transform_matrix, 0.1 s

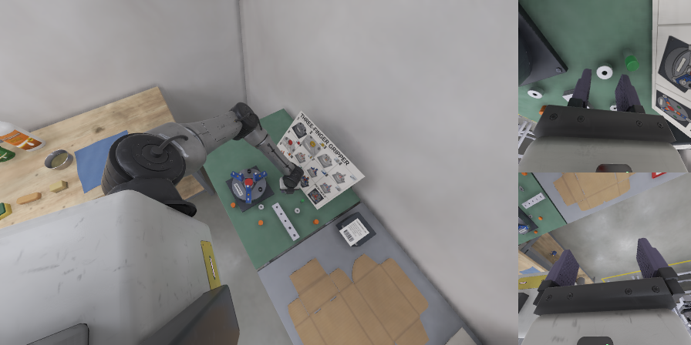R 318 -408 697, 0 0 -100, 0 -100 0, 94. L 420 280 50, 0 0 -100, 94 -33 0, 41. Base. Head 70 66. Camera 180 56 917, 14 38 -91, 94 -34 0
right matrix: 1.000 0.000 0.000 0.318 0.000 -1.000 0.000 -0.408 0.000 0.000 -1.000 0.697; gripper: 0.094
left matrix: 0.328 0.945 -0.004 0.420 0.945 -0.328 -0.002 0.280 -0.003 -0.003 -1.000 0.050; gripper: 0.041
base: 0.000 0.000 0.000
head: 1.222 1.151

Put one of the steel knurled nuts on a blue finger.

right matrix: 1.000 0.000 0.000 0.318 0.000 -1.000 0.001 -0.408 0.000 -0.001 -1.000 0.697
left matrix: 0.328 0.945 -0.002 0.420 0.945 -0.328 -0.002 0.280 -0.002 -0.002 -1.000 0.047
